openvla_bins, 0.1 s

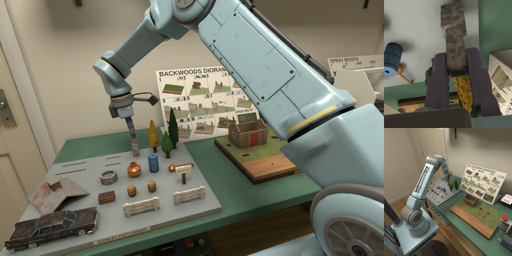R -192 7 660, 16 89 43, -30 -37 88, 17. Base. Camera 370, -3 -92 -39

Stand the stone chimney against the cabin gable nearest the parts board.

129 119 124 128 128 128 46 128 128 128
